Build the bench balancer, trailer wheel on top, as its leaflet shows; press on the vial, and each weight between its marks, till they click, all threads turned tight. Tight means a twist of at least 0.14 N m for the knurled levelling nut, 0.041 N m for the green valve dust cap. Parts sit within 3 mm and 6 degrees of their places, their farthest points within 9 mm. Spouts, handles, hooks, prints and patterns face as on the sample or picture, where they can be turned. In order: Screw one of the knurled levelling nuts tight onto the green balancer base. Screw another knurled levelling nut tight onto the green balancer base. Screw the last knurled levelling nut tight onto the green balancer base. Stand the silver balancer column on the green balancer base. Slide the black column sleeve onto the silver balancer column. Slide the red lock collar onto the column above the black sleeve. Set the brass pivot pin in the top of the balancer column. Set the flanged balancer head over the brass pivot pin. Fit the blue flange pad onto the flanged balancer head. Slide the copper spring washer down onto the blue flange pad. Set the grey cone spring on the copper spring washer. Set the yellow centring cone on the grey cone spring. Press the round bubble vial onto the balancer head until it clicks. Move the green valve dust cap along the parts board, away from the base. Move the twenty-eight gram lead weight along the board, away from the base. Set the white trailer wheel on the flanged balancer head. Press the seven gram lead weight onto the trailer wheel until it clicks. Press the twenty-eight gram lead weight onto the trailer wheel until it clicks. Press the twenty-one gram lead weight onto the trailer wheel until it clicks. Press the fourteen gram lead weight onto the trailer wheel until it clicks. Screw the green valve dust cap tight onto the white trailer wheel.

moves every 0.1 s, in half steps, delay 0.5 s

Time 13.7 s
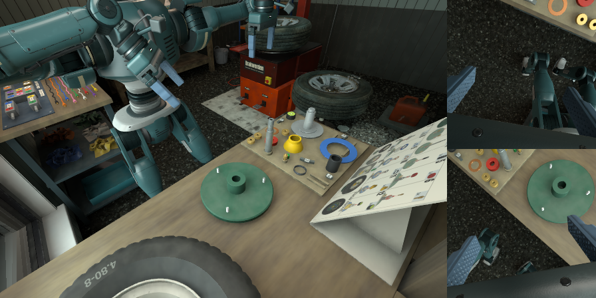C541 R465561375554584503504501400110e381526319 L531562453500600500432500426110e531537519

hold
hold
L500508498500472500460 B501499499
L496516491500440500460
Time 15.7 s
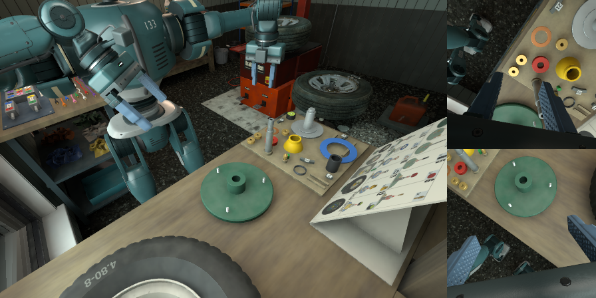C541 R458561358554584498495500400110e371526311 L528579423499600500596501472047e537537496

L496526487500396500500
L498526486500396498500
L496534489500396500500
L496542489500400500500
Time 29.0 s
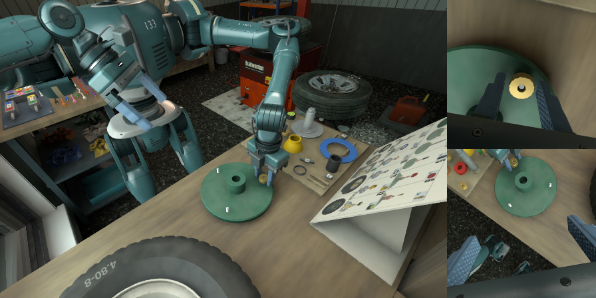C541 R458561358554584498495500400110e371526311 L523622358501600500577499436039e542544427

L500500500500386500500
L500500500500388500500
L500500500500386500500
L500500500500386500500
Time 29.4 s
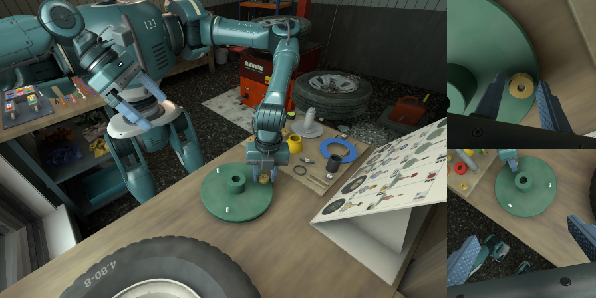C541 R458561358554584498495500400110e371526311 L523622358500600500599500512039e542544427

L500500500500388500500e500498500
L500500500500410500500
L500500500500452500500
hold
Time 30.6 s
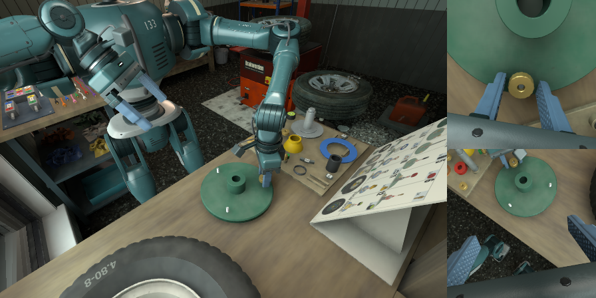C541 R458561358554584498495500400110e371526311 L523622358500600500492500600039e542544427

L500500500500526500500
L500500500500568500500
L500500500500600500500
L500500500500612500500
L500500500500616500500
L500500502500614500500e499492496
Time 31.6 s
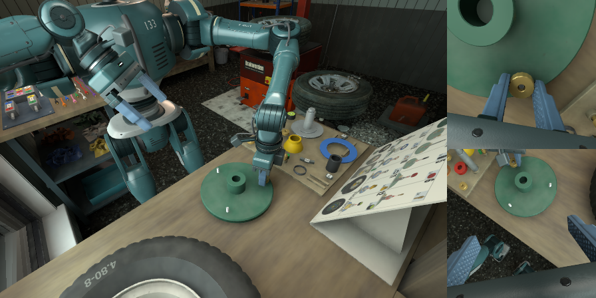C541 R458561358554584498495500400110e371526311 L523622358500600500551500586029e542544427

L500500502500614500500
L500500502500614500500
L500500502500614500500e500494498
L500500502500614500500
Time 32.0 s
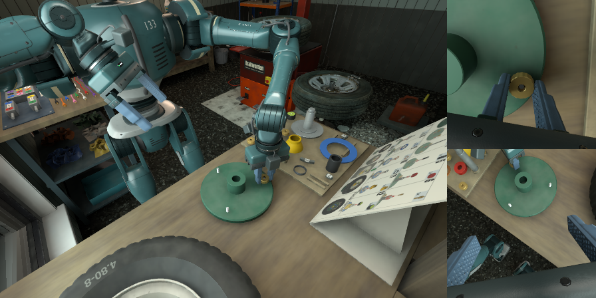C541 R458561358554584498495500400110e371526311 L523622358500600500599500512029e542543427

L500500502500614500500
L502500502500614500500
L502500502500614500500
L502500502500614500500
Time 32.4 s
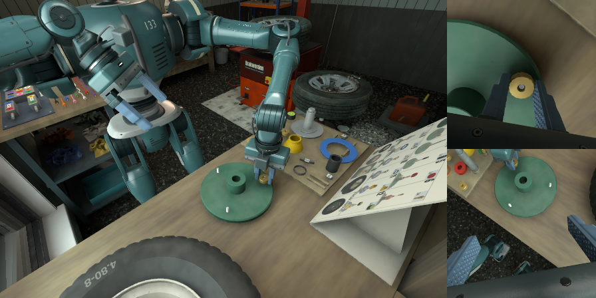C541 R458561358554584498495500400110e371526311 L523622358500600500577500436029e542543426

L502500500498614500500e500496498
L502500500498616500500
L502500500500616500500
L502500500500612500500
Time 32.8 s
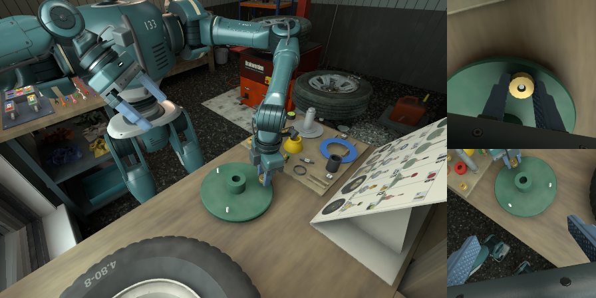C541 R458561358554584498495500400110e371526311 L523622358500600500506500400029e542543426

L500500500498612500500
L500500500498614500500
L500500500500590500500
L500500500500548500500
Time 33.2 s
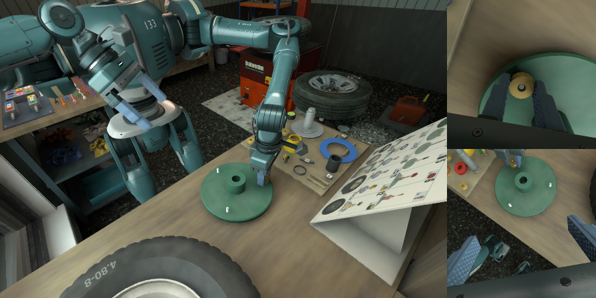C541 R458561358554584498495500400110e371526311 L523622358500600500439500421029e542543426

Le500492498
hold
hold
hold
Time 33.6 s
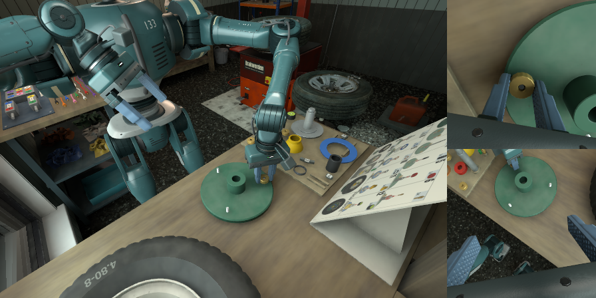C541 R458561358554584498495500400110e371526311 L523622358500600500401500489029e542543427

L500500500500500500510
hold
hold
hold
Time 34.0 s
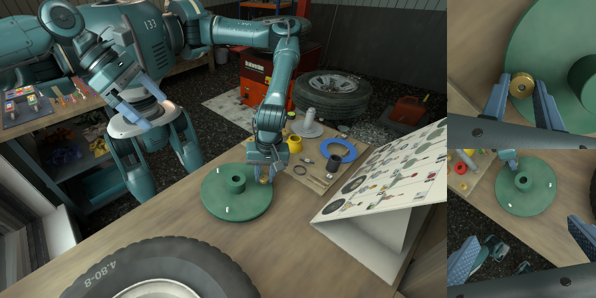C541 R458561358554584498495500400110e371526311 L523622358500600500401500511029e542542426

L500500500500474500500
L500500500500432500500
L500500500500400500500
L500500500500388500500
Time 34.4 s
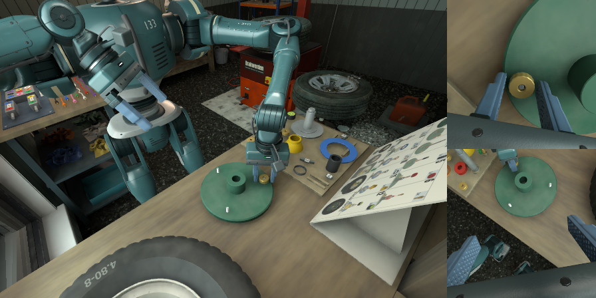C541 R458561358554584498495500400110e371526311 L523622358500600500401500511039e542542426

L500500500500386500500
L500500500500386500500e500496498
L500500500500386500500
L500498500500386500500
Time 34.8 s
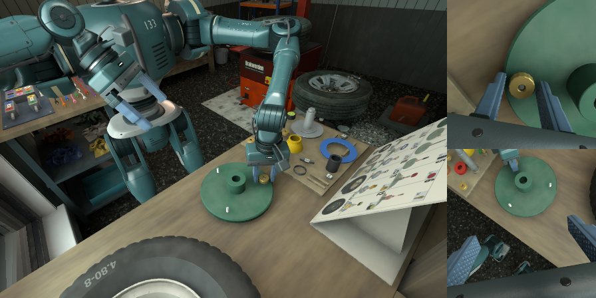C541 R458561358554584498495500400110e371526311 L523622358500600500402500480039e542543426

L500500500500386500500
L500500500500386500500
L500500500500386500500
L500500500500386500500e500498500
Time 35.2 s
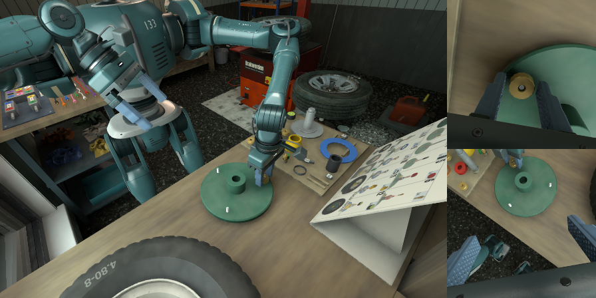C541 R458561358554584498495500400110e371526311 L524623358500600500448500415039e542542426

L500500500500386502500
L500500500500386500500
L500500502500386500500
L500500500500386500500e500496498
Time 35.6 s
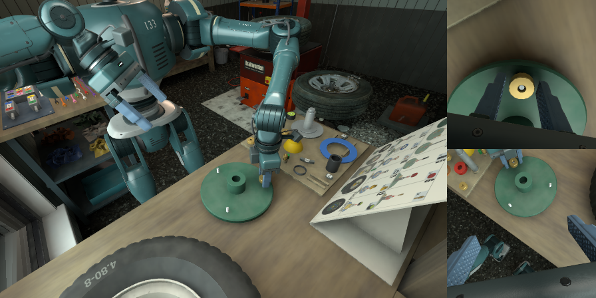C541 R458561358554584498495500400110e371526311 L523622358501600499526499404039e542543427

L500500500500386500500
L500500500500386500500
L500500500500386500500
L500500500500386500500
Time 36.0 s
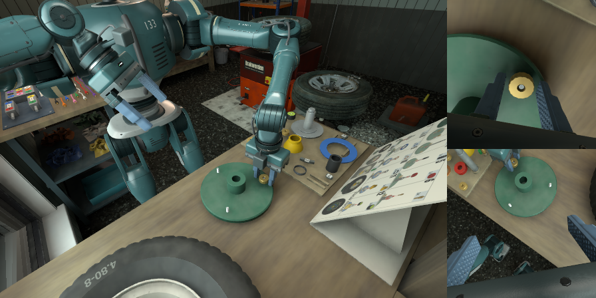C541 R458561358554584498495500400110e371526311 L523622358500600500588499453039e542544427

L500500500500386500500
L500500500500386500500e500498500
L500500500500386500500
L500500500500386500500
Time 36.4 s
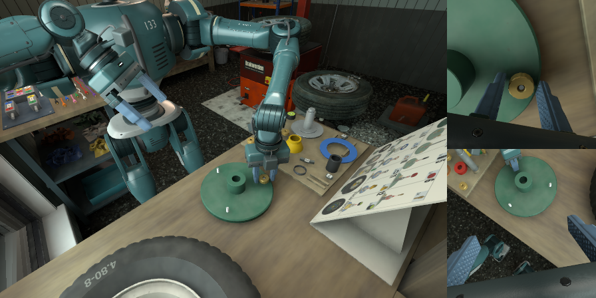C541 R458561358554584498495500400110e371526311 L523622358500600499595500532039e542544427

L500502500500410502500
L500500500500452502500
hold
hold
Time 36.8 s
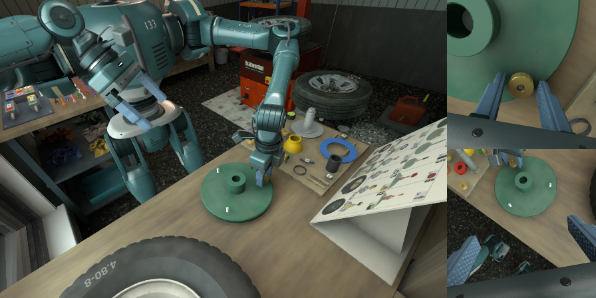C541 R458561358554584498495500400110e371526311 L523622358501600500550500586039e542544427

hold
L500500500500500500486
hold
hold
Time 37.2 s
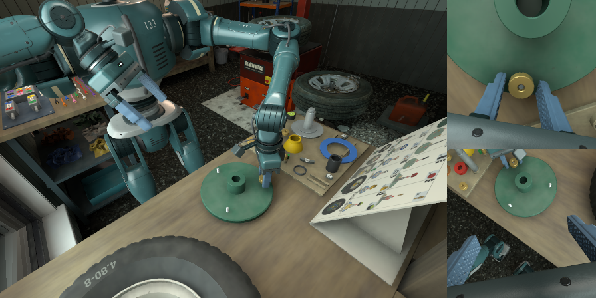C541 R458561358554584498495500400110e371526311 L523622358500600500491500600039e543545427

hold
L500500500500526500500
L500500500500568500500
L500500500500600498500e499492496
L500500500500612498500
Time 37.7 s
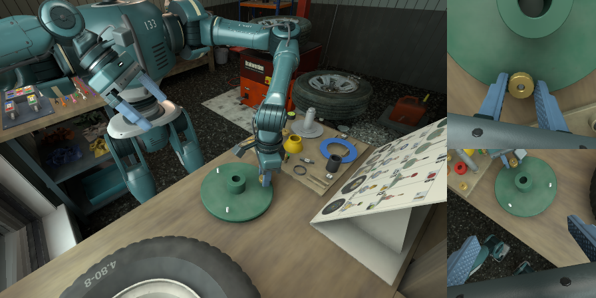C541 R458561358554584498495500400110e371526311 L523622358500600499491501600029e543545427

L500500500500614500500
L500500500500616500500
L500500502500614500500
L500500502500614500500
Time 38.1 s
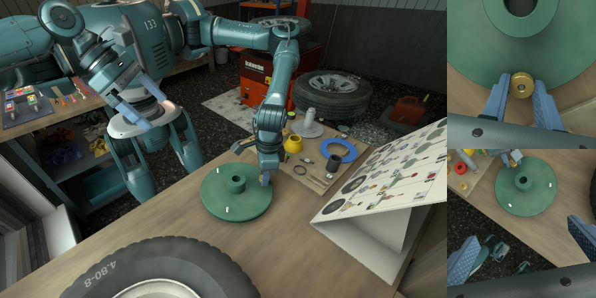C541 R458561358554584498495500400110e371526311 L523622358500600500522500598029e542544427

L500500502500614500500e500494498
L500500502500614500500
L500500502500614500500
L500500502500616500500
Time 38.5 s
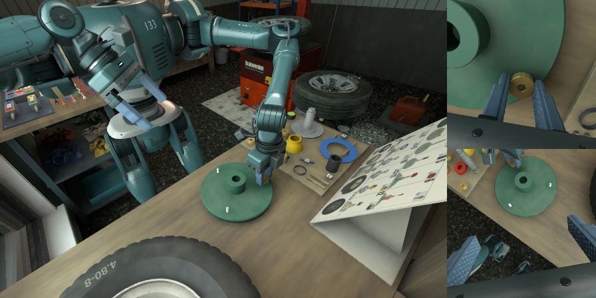C541 R458561358554584498495500400110e371526311 L523622358500600500586500551029e542544427

L500500502500614500500
L500500502500614500500
L500500502500614500500e500494498
L500500502500614500500
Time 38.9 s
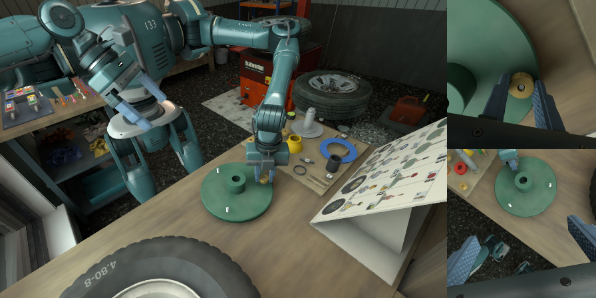C541 R458561358554584498495500400110e371526311 L523622358500600500596500473029e542543426

L500500500500614500500
L500500500500612500500
L500500500500614500500
L500500500500614500500
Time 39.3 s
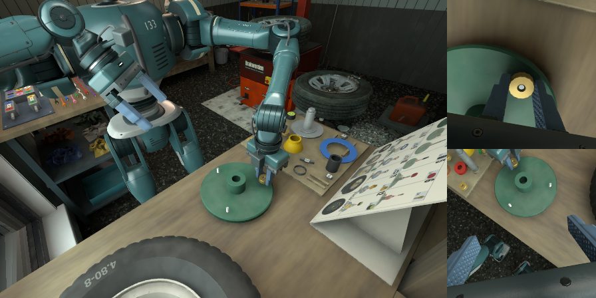C541 R458561358554584498495500400110e371526311 L523622358500600500546500411029e542543426

L500500500500614500500
L500500500500614500500e500496498
L500500500500614500500
L500500500500616500500
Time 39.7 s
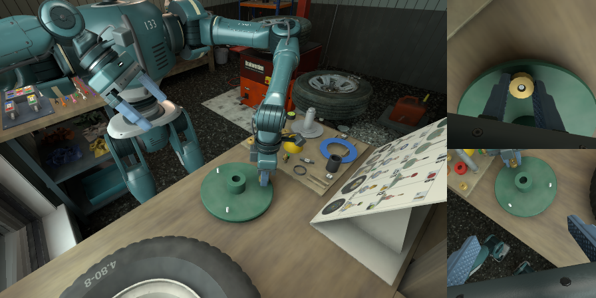C541 R458561358554584498495500400110e371526311 L523623358500600500467500406029e542543426

L500500500500590500500
L500500500500546500500
hold
hold
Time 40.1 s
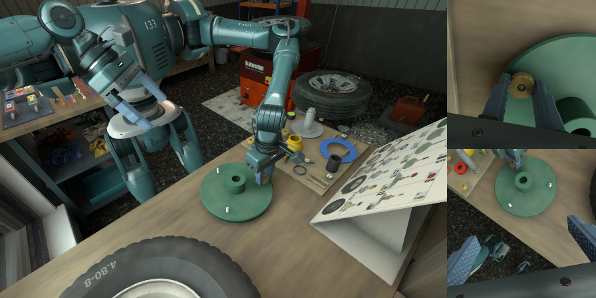C541 R458561358554584498495500400110e371526311 L523623358500600500409500459029e542543426

hold
L500500500500500500510
hold
hold
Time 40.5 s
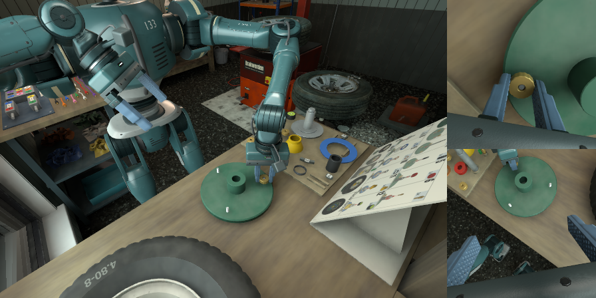C541 R458561358554584498495500400110e371526311 L523623358500600500400500509029e542543426

hold
L500500500500476500500
L500500500500434500500e500498500
L500500500500402500500
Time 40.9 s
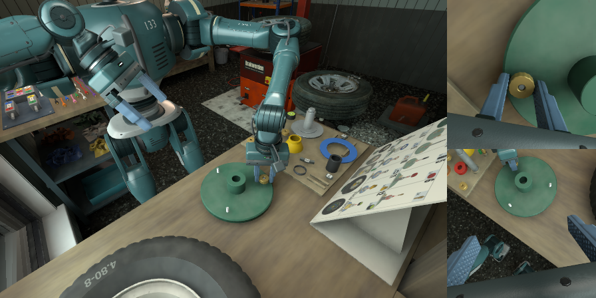C541 R458561358554584498495500400110e371526311 L523623358500600500400500509039e542543426

L500500500500390500500
L500500500500388500500e500496498
L502500500500388500500
L500500500500388500500
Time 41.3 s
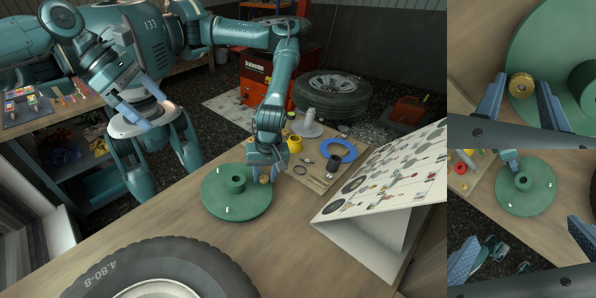C541 R458561358554584498495500400110e371526311 L523623358500600500401500489039e542543426

L500500500500388500500
L500500500500388500500
L500500500500390500500
L500500500500388500500e500500500
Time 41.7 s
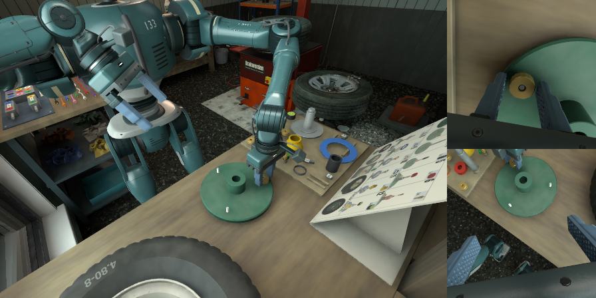C541 R458561358554584498495500400110e371526311 L524623358500600500438500422039e542542426

L500500500500388500500
L500500500500388500500
L500502502500390500500
L500500500500388500500e500496498
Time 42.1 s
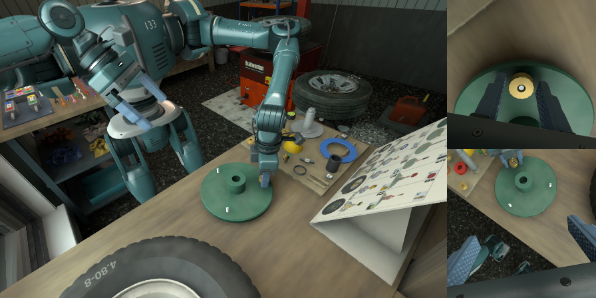C541 R458561358554584498495500400110e371526311 L523623358500600500513500401039e542543426

L500500500500388500500
L500500500500388500500
L500500500500388500500
L500500500500390500500
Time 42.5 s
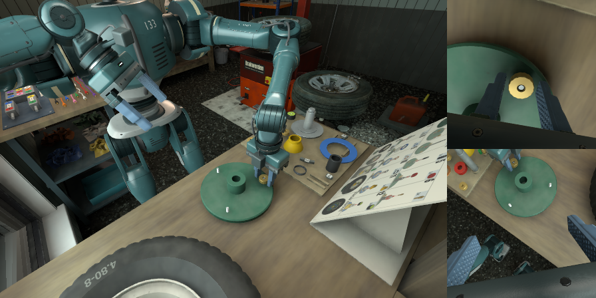C541 R458561358554584498495500400110e371526311 L524623358500600500580500440039e542544427

L500500500500388500500
L500500500500388500500e500498498
L500500500500388500500
L500500500500388500500
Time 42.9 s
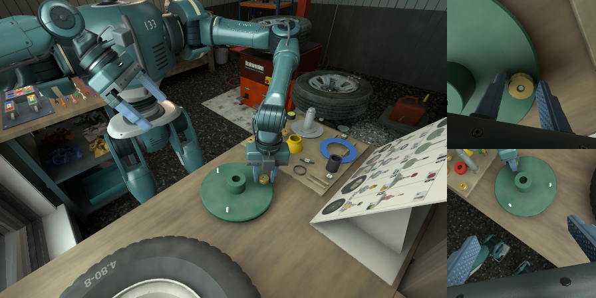C541 R458561358554584498495500400110e371526311 L523623358500600500600500505039e542543427

L500500500500390500500
L500500500500390500500
L498500500500388502500e500500500
L500500500500412502500
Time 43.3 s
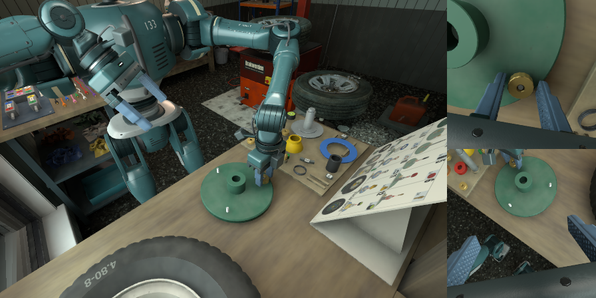C541 R458561358554584498495500400110e371526311 L524623358500600499558500581039e542544427

L500500500500454500500
L500500500
hold
hold
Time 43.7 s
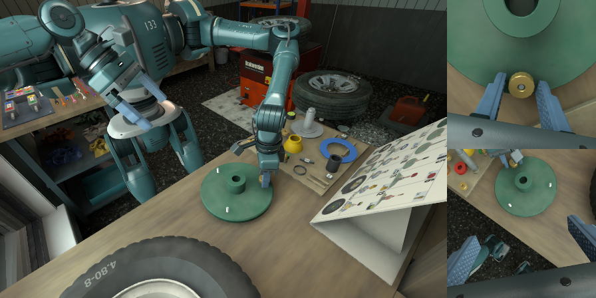C541 R458561358554584498495500400110e371526311 L523623358500600499483501599039e543545427

L500500500500500500482
hold
hold
hold
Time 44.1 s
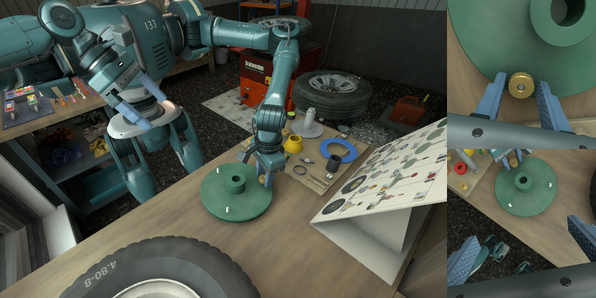C541 R458561358554584498495500400110e371526311 L523623358500600499463501593039e543545427

L500500500500526500500
L500500500500568500500
L500500500500600500500
L500500500500612500500
L500500500500614500500e500492498
